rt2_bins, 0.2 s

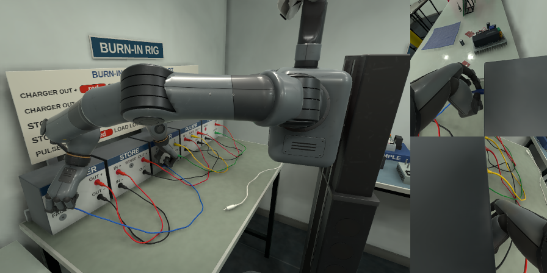R 575 -91 36, 36 15 -92, -62 -70 -36, 0, tips 15 36 107, 25 56 109, 6 45 63, -14 43 56. L 678 311 93, 29 -20 -94, 19 -95 26, 0, tips 15 -36 107, 25 -56 109, 6 -45 63, -14 -43 56. Base. Camera 131 707 495, 27 -90 -33, -96 -29 0

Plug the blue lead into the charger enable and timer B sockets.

0 129 128 127 129 128 128 255 128 130 126 127 126 126 128 128 128 128 128 128 129 127 128 128 127 129 255 128 128 128 128 128 128 128 128 128 128 128 128 128 128 128
